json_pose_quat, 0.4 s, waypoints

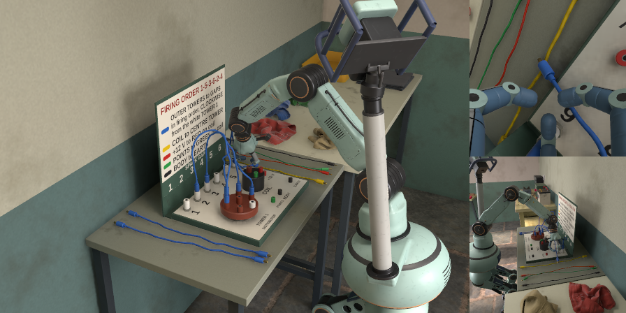R 524 -234 67, 7 -49 -87, -1 87 -50, 25, tips 0 -21 133, 18 10 133, -17 11 132. Base. Camera -289 1432 1048, 41 -78 -47, -88 -47 0
{"arm": {"position": [0.524, -0.234, 0.067], "rotation": [0.031, -0.016, 0.966, -0.256], "gripper": 0.025, "thumb": [0.000, -0.021, 0.133], "index": [0.018, 0.010, 0.133], "middle": [-0.017, 0.011, 0.132]}, "base": [0.000, 0.000, 0.000]}

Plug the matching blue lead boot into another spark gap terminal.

{"arm": {"position": [0.521, -0.230, 0.034], "rotation": [0.031, -0.011, 0.965, -0.261], "gripper": 0.026, "index": [0.018, 0.011, 0.133], "middle": [-0.020, 0.011, 0.133]}}
